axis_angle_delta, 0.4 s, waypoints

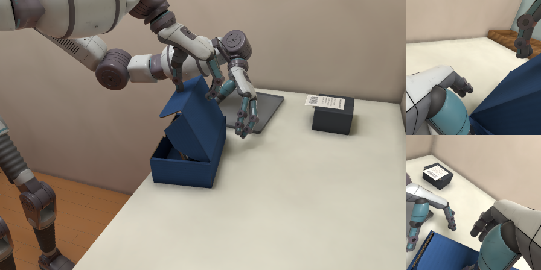R 731 290 1011, -6 -1 -100, 97 24 -6, 64, tips 21 16 154, 30 100 154, 6 100 155. L 757 390 872, -24 -63 -74, -96 26 8, 119, tips 21 13 152, 30 -128 154, 6 -130 155. Base. Camera 1195 -365 1370, -48 70 -53, 84 54 -5

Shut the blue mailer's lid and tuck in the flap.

right position: -2.7 -0.7 -4.8; rotation: 0.18 -0.98 0.01 4.9; gripper: 6.3; thumb: 0.0 0.1 0.0; index: 0.0 0.0 0.0; middle: 0.0 0.0 0.0
left position: -0.5 -0.1 0.0; gripper: 11.9; thumb: 0.0 0.0 0.0; index: 0.0 -0.2 0.0; middle: 0.0 0.0 0.0
base: 0.0 0.0 0.0
